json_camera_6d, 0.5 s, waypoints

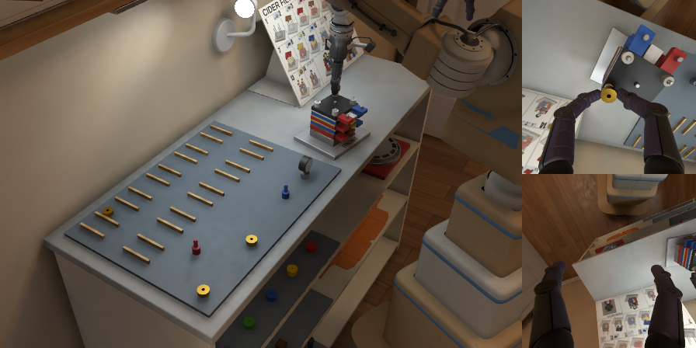R 497 -399 1481, 0 79 62, -84 33 -42, 126, tips 0 -74 146, 0 74 147. L 197 -231 1484, 0 78 62, -24 60 -76, 19, tips 0 18 146, 0 -18 146. Base. Camera 871, 0 -78 -62
{"right": {"position": [0.497, -0.399, 1.481], "rotation": [0.538, 0.520, -0.664, -0.843, 0.335, -0.421], "gripper": 0.126, "thumb": [0.000, -0.074, 0.146], "index": [0.000, 0.074, 0.147]}, "left": {"position": [0.197, -0.231, 1.484], "rotation": [0.971, 0.151, -0.183, -0.237, 0.605, -0.760], "gripper": 0.019, "thumb": [0.000, 0.018, 0.146], "index": [0.000, -0.018, 0.146]}, "base": [0.000, 0.000, 0.000]}

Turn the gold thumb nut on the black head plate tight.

{"right": {"position": [0.497, -0.399, 1.481], "rotation": [0.538, 0.521, -0.663, -0.843, 0.335, -0.421], "gripper": 0.126, "thumb": [0.000, -0.074, 0.146], "index": [0.000, 0.074, 0.147]}, "left": {"position": [0.197, -0.231, 1.483], "rotation": [0.753, 0.410, -0.515, -0.658, 0.468, -0.589], "gripper": 0.004, "thumb": [0.000, 0.006, 0.141], "index": [0.000, -0.001, 0.139]}, "base": [0.000, -0.001, 0.000]}
